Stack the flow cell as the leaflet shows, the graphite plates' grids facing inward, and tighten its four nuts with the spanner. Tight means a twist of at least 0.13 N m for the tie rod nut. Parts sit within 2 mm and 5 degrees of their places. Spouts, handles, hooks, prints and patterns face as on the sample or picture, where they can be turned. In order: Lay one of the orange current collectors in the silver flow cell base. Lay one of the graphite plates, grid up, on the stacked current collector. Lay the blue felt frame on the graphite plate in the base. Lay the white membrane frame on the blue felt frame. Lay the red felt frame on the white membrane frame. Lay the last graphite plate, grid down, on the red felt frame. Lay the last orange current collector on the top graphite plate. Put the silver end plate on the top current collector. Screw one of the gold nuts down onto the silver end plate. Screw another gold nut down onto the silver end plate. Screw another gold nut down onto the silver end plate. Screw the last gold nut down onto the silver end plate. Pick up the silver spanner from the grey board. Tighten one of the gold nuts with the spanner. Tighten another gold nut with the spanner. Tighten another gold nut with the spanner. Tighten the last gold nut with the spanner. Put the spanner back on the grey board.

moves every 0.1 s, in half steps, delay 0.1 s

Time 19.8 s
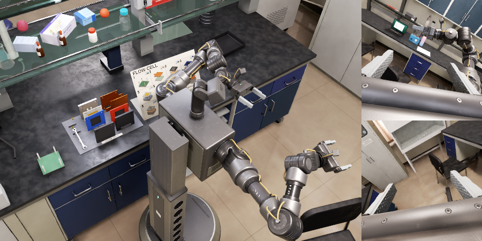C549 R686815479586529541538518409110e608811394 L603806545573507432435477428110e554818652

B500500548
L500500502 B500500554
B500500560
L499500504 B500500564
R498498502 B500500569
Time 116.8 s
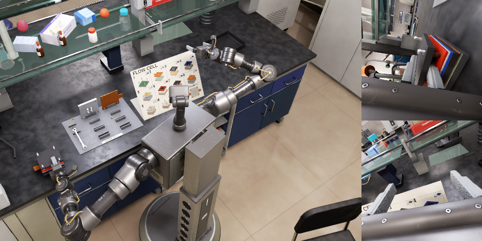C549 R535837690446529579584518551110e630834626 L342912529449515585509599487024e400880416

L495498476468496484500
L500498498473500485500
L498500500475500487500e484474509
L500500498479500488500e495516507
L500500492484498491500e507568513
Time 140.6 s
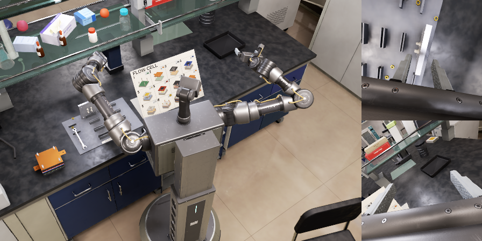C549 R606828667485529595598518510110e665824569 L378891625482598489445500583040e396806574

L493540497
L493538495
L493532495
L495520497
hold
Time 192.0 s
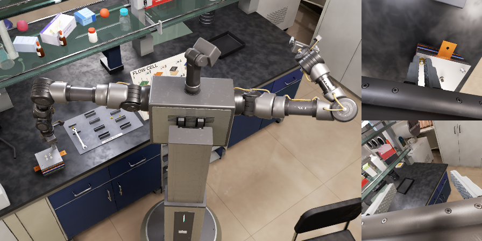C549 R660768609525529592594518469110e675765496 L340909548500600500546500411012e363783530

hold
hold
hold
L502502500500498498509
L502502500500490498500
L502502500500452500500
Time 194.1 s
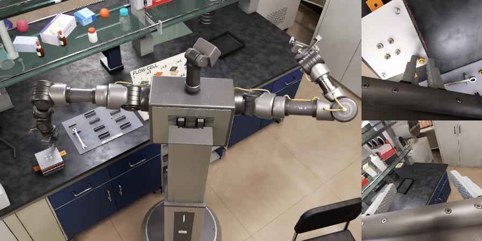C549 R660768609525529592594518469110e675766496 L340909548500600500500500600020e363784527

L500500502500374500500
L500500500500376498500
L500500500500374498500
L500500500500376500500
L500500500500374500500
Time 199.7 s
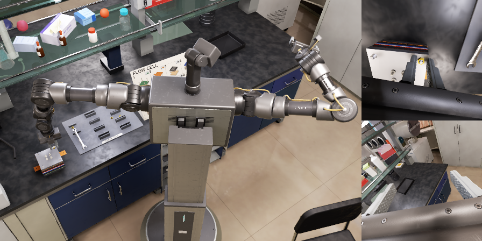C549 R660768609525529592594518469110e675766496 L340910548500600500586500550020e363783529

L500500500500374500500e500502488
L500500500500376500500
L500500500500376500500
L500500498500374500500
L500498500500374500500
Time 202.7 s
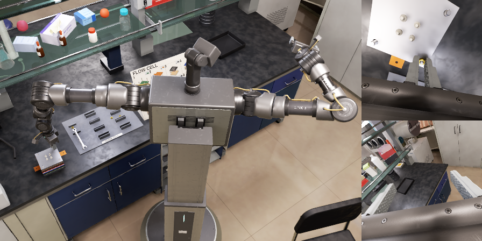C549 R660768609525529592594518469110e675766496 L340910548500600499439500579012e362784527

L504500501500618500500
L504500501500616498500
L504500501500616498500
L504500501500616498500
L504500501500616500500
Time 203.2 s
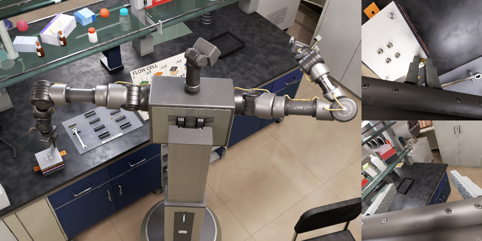C549 R660768609525529592594518469110e674765495 L340910548500600500529500596012e363784527

L504500499500618500500
L502500500502616498496
L500500502502614498509
L500500502500614500500
L500500502500616500500
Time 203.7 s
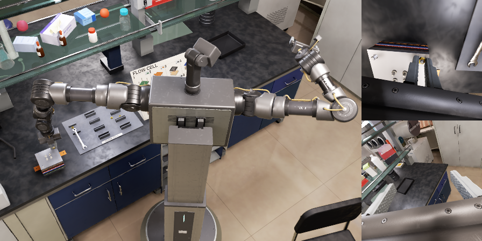C549 R660768609525529593594518469110e675765495 L340910547500600500595500530013e363784529

L502500502500608500500
L502500502500572500500
L502500500500532500500
L502500500
L502500500500500498497
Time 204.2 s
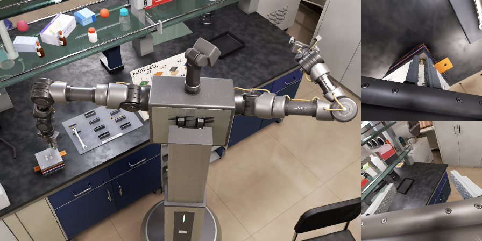C549 R660768609525529592594518469110e675765495 L340910548499600500595500470012e363783530

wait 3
L502500500500500500496
L502500500500500500509
hold
hold
L502500500500498500510
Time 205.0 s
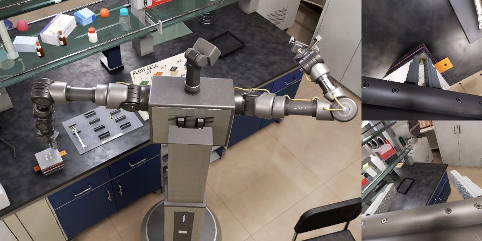C549 R660768609525529592594518469110e675765495 L340910548500600500595500470012e363783530

L502500500500490500500
L500498500500456500500
L500496500500420500500
L500494500500396500500
L500494500500390500500
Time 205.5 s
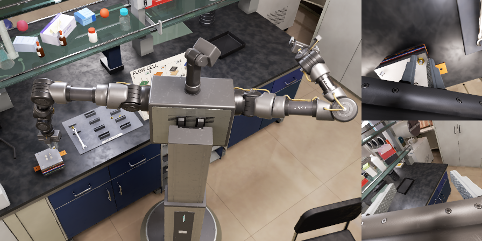C549 R660768609525529592594518469110e675765495 L340909548500600500600500505021e363783529

L500494500500388500500e500500488
L500496498500388500500
L500496500500388500500
L500494498500392500500
L500484500500416500500
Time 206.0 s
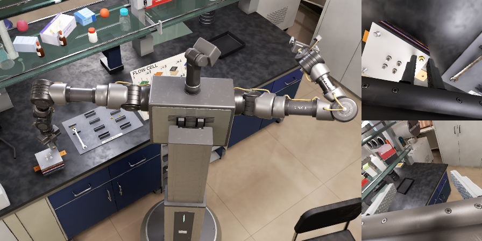C549 R660768609525529592594518469110e675765495 L340908548500600500555500583021e363783527

L501476504500438500500
L509478533500452500500
L517486564500456500500
L525504593500458500500
L528516607500456500500
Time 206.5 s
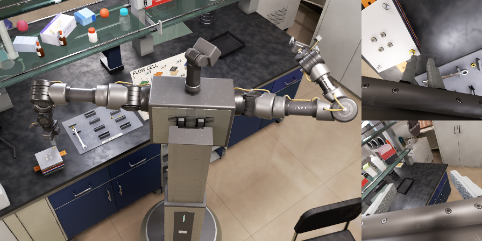C549 R661768609525529593594518469110e675765495 L342904555500600500509500600021e363781527

L531524612500456500500
L529524613500456500500
L531524612500458500500
L530524608498458500500
L529526604500456500500
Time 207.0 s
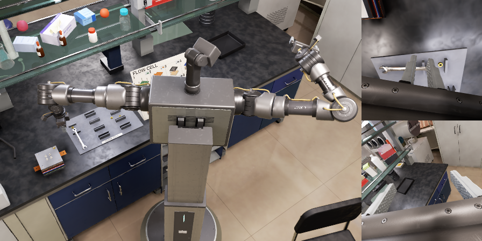C549 R660768609525529592594518469110e675765495 L350910582500600500473500596021e363795538

L525530591500458500500
L513534556500466500500
L507536525500474500500
L500524502
hold
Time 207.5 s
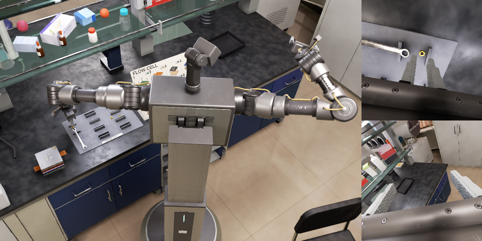C549 R660768610525529592594518469110e675765495 L354917598500600500446500584021e367808552

L498500498500500502500
L500500500
hold
hold
L498512500
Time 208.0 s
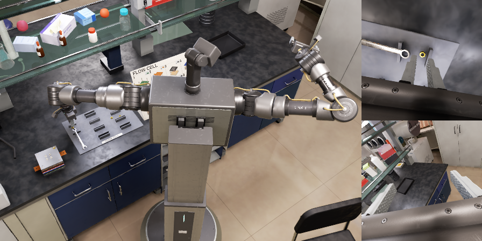C549 R661768609525529592594518469110e675765495 L354918597500600500445500584021e368809552

L498524500500502500500e507510513
L498532500
L498528502500502500500
L498526500
L500524500
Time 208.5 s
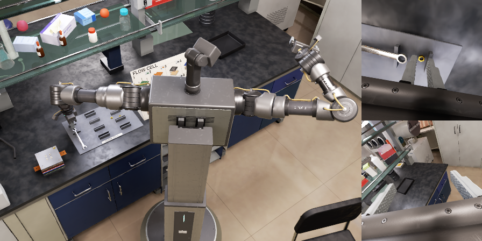C549 R661768609525529592594518469110e675765495 L353923598500600500446500584021e369812555

L500524500500500500497
hold
hold
L502524498495502497497
hold
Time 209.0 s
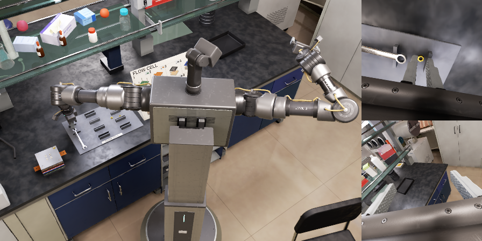C549 R661769609525529593593518469110e675765495 L353923598499600502446498584015e369812554

L503524495497502496497
hold
L503524495495500497497
hold
L505524495495500497497
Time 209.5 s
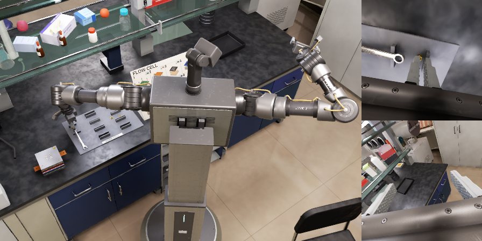C549 R661769609525529593593518469110e675765495 L353923598499600501446498584009e369812555

hold
L505524493498502498497
hold
hold
hold
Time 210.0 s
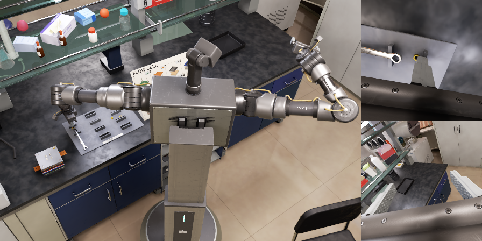C549 R661769609525529593593518469110e675765495 L353923598499600502446498584000e369812555

L503510493495500497521
L505494493
L505480493
L503468495500508500500
L505474495500544500500
L505486497500586500500
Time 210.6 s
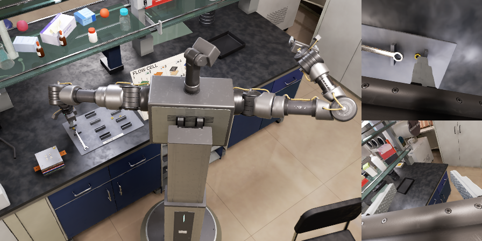C549 R660768610525529592594518469110e675765496 L353920597500600500447500585000e368810553

L502498500500610500500
L498500502500616500500
L498502500500618500500
L498502500500618500500
L500500498500616500500
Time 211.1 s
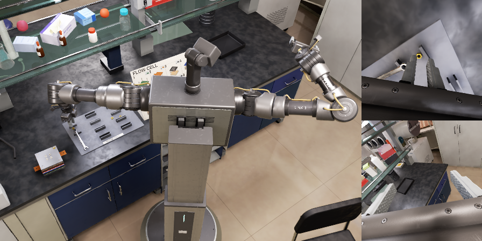C549 R660768610525529592594518469110e675765495 L354918597500600500528500596021e368808553

L502498500500610500500
L502498500500574500500
L500500502500532500500
hold
L500502500
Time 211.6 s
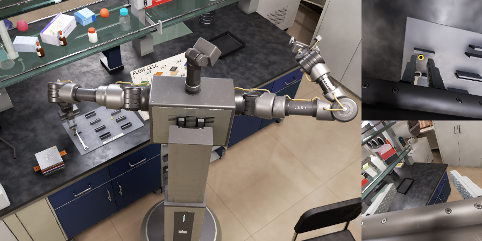C549 R661768609525529592594518469110e675765495 L354918597500600500584500554021e368807553

L500500498500500500500
hold
L500500500
L504500497
L507498493500496500500
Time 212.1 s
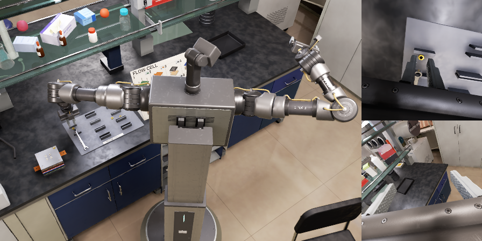C549 R660768609525529592594518469110e675765495 L354918597500600500584500554021e368807553

L506496489
hold
hold
hold
hold
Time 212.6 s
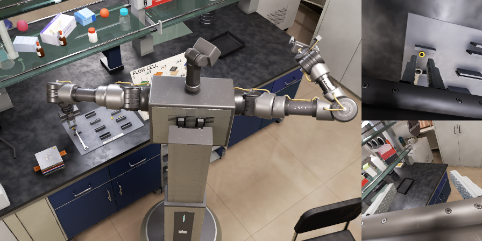C549 R660768609525529592594518469110e675765495 L355918595500600500583500555021e367806552

L500514500
L498526500
L500534500
L498530502
L500526500
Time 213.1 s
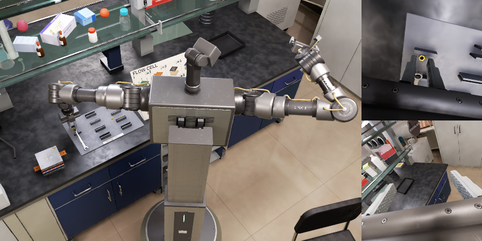C549 R660768609525529592594518469110e675765495 L354922596500600500583500555021e368809554

L500520500e505508515
L500512500e504502509
hold
hold
L500500500500500500497
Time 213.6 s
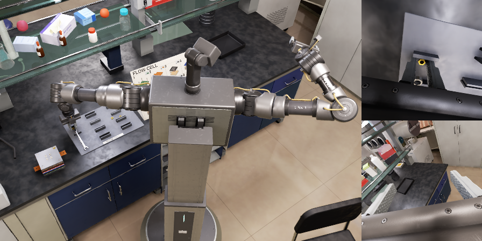C549 R660768609525529592594518469110e675765495 L354926596500600500583500555021e369811556

L500500500500500500496
hold
L502500500500500500497
hold
L500500500500500500497
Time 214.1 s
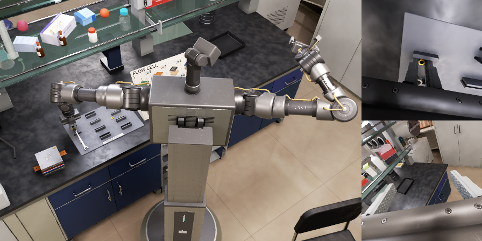C549 R660768609525529592594518469110e675765495 L355926596500600500583500555014e369811556

hold
hold
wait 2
L500482500
L499462496
L494442481
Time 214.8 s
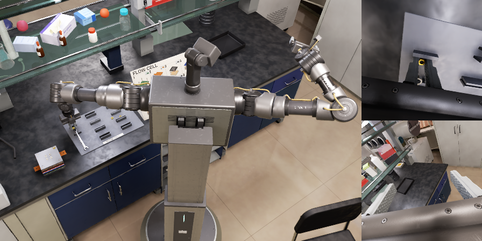C549 R660768609525529592594518469110e675765495 L354924596500600500583500555013e369811556

L489438457500498500500
L479444429500484500500
L475458407500468500500
L470466392500458500500
L470468392500456498500
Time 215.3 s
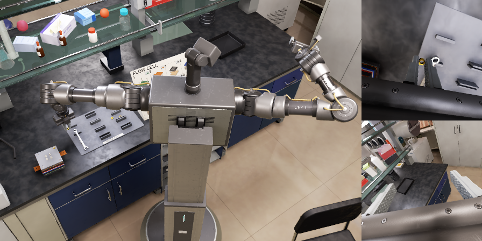C549 R660768609525529592594518469110e675765495 L351912581499600500575501566013e364798542

L470468392500456498500
L470468394500456498500
L470470392500456500500e501446434
L470472392500456500500
L472478389500456500500
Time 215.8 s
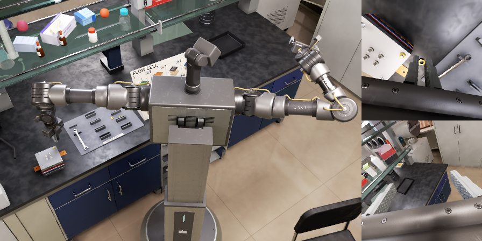C549 R660768609525529592594518469110e675765495 L343904555500600500546500589013e363784526

L467484386500456500500
L467490388500458500500
L468490390500458500500
L471490396500456500500e508488458
L475494405500458500500
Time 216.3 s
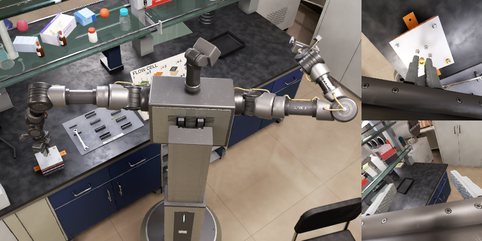C549 R660768609525529592594518469110e675765495 L336900528500600500511500599013e364776515

L483510434500464500500
L491522465500468500500
L496520491500442500500
L498510498498410500500
L500502502498390500500
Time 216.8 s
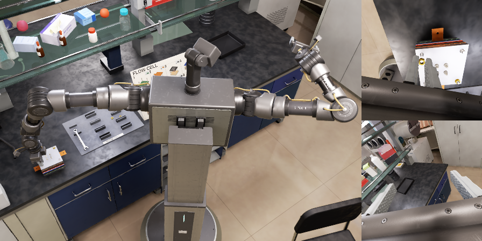C549 R660768609525529592594518469110e675765495 L333903517500600500471500596013e365778510

L500498500500384500500
L500498500500384500500e507514466
L500498498500384500500
L500500502500384500500
L500500500500384500500
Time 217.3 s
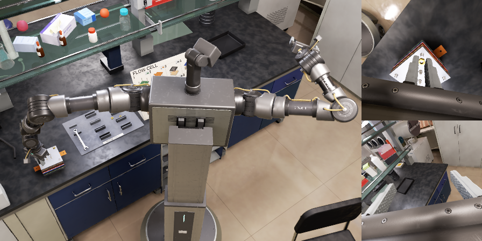C549 R661768609525529592594518469110e675765496 L333903517500600500405500530013e366781503

L500500502500384500500
L500500500500382500500
L500500500500384500500e512532467
L500500498500384500500
L500500500500384500500
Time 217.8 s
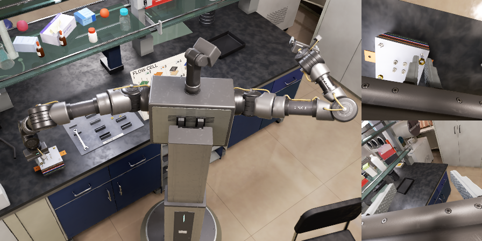C549 R661768609525529592594518469110e675765496 L333903517500600500422500438013e368786495

L500500500500390500500
L500500502500428498500
L500500500500468500500
hold
hold
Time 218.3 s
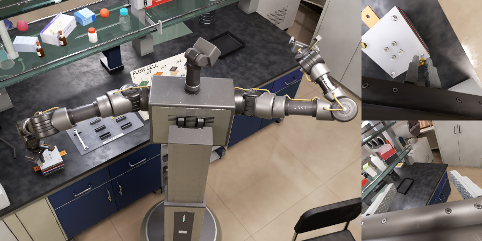C549 R660768609525529592594518469110e675765496 L333903517500600500473500404013e370792491

hold
L500500500500492500500
L500502500500482500500
L500504500500470500500
L500506500502466500500
L500506500502462500500
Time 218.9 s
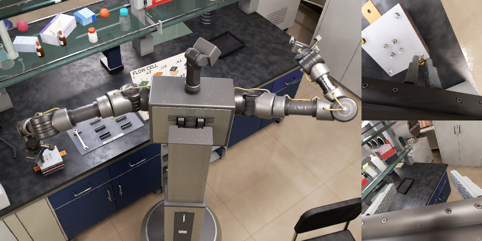C549 R660768609525529592594518469110e675765496 L333904517500600500483500401013e371793490

L500506498500462500500
L500506500500462500500
L500508500500462500500
L500508500500460500500
L500506500500462498500
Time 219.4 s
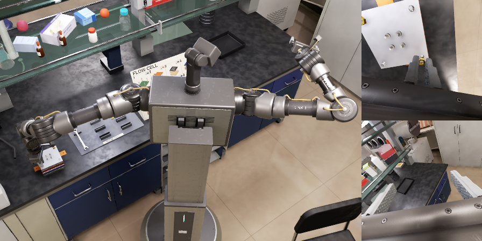C549 R660768609525529592594518469110e675765496 L333905517500600500515500401013e372797488

L500504500500468500500e505526493
L500506500500476500500
L500508500500486500500
L500508500500494500500
L500510500
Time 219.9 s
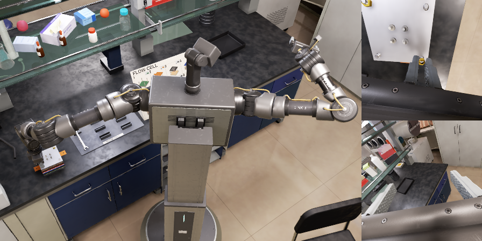C549 R660768609525529592594518469110e675765496 L333907517500600500538500408013e373802487

L500510500500508500500
L500508500500546500500
L500504500500590500500
L500504500500618500500
L500504500500626500500
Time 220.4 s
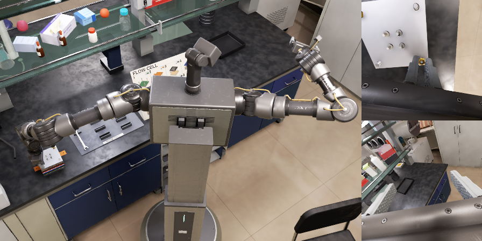C549 R661768609525529592594518469110e675765496 L333908517500600500513500401013e372800489

L500504500500626500500
L500504500500626500500
L500504500498626500500
L500504500498626500500
L500504500500628500500
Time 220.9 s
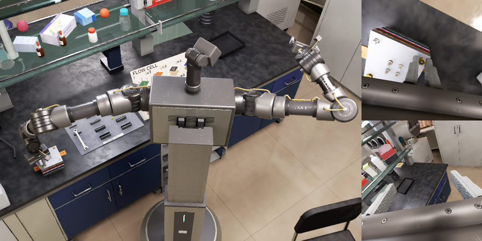C549 R661768609525529593594518469110e675765496 L333909516500600500421500439013e368791496

L500504502500626500500
L500502502500626500500
L500502502498626500500
L500502502500626500500
L502504500500626500500e493490534
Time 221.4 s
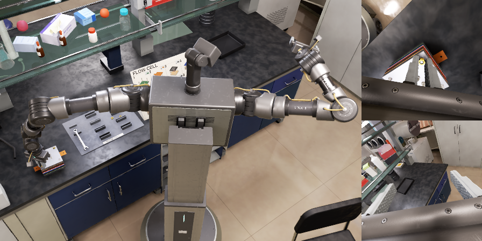C549 R660768609525529593594518469110e675765496 L332909516500600500408500538013e365785505

L502504500500626500500
L502504500498626500500
L502504500498628500500
L502504500500626500500
L502504500500626498500e497500525
